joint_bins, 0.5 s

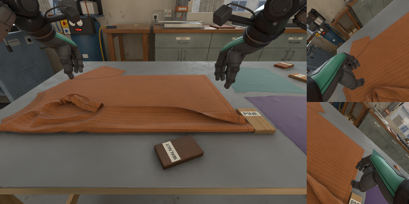R joints 116 47 -65 93 -113 89 -140, 678 -214 889, -1 0 -100, 100 0 -1, 40, tips 15 19 124, 21 74 125, 4 74 125, -12 75 122, -27 76 109. L joints 102 31 -34 72 43 -95 17, 745 269 890, 0 0 -100, -100 -1 0, 40, tips 15 -19 124, 21 -75 125, 4 -75 125, -12 -75 122, -28 -77 109. Torso joints 47. Base. Head 0 8. Camera 289 0 1067, 83 0 -55, 0 -100 0

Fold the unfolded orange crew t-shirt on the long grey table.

128 128 128 128 128 128 128 107 128 128 128 128 128 128 128 128 128 128 128 128 128 128 128 128 128 128 128 128 128 128 107 128 128 128 128 128 128 128 128 128 128 128 128 128 128 128 128 172 128 129 128 128
